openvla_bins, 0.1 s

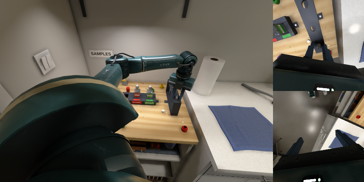R 378 137 111, 0 79 61, -50 -53 68, 110. L 219 29 644, -1 79 62, 83 35 -44, 28. Base. Head 60 38. Camera 1416, 0 -79 -61

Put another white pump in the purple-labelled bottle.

128 128 128 128 128 128 255 128 128 128 128 128 128 22 128 128 128 128 128
